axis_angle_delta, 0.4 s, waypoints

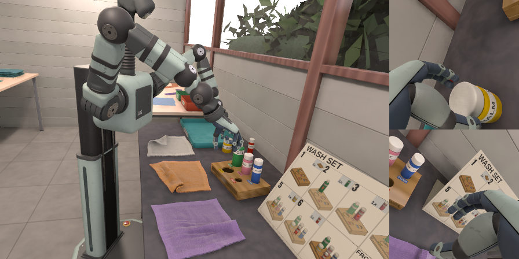R 514 -176 254, 1 0 -100, 94 33 1, 49, tips 13 8 105, 20 70 105, 6 70 105, -8 34 55. L 474 353 78, 0 -1 -100, -99 10 0, 59, tips 13 -3 105, 20 -76 106, 5 -75 105, -9 -34 55. Base. Camera 586 -918 578, -22 91 -34, 96 27 8

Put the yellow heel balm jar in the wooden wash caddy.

right position: 0.0 0.0 0.0; rotation: -0.19 -0.10 0.98 0.6; gripper: 4.9; thumb: 0.0 0.0 0.0; index: 0.0 0.0 0.0; middle: 0.0 0.0 0.0; ring: 0.0 0.0 0.0
left position: 0.0 0.0 -0.7; rotation: 0.62 0.36 -0.69 0.6; gripper: 4.6; thumb: 0.0 -0.7 0.0; index: 0.0 0.7 0.0; middle: 0.0 0.8 0.0; ring: 0.0 0.0 0.0
base: 0.1 0.0 0.0
